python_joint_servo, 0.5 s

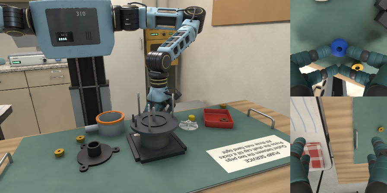R joints 111 54 -102 103 -77 93 138, 470 -234 243, 0 0 -100, 0 100 0, 112, tips 19 -66 131, 19 66 131, -19 66 131, -19 -66 131. L joints 81 77 -113 125 -111 66 -1, 344 296 5, 0 0 -100, 60 -80 0, 20, tips 19 19 109, 19 -18 109, -19 -7 109, -19 7 109. Torso joints 745. Base. Camera 966 146 322, -93 15 -33, 17 98 -4
right.servo_j([1.936, 0.938, -1.773, 1.791, -1.342, 1.618, 2.408])
right.gripper.move(0.112)
right.move_thumb(0.019, -0.066, 0.131)
right.move_index(0.019, 0.066, 0.131)
right.move_middle(-0.019, 0.066, 0.131)
right.move_ring(-0.019, -0.066, 0.131)
left.servo_j([1.422, 1.344, -1.970, 2.178, -1.934, 1.150, -0.012])
left.gripper.move(0.020)
left.move_thumb(0.019, 0.019, 0.109)
left.move_index(0.019, -0.018, 0.109)
left.move_middle(-0.019, -0.007, 0.109)
left.move_ring(-0.019, 0.007, 0.109)
torso.move(0.745)
base.move(0.000, 0.000, 0.000)

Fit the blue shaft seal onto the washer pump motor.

left.servo_j([1.433, 1.356, -1.960, 2.190, -1.920, 1.167, -0.019])
left.gripper.move(0.001)
left.move_thumb(0.019, 0.015, 0.107)
left.move_index(0.019, -0.011, 0.106)
left.move_middle(-0.019, -0.004, 0.106)
left.move_ring(-0.019, 0.004, 0.106)
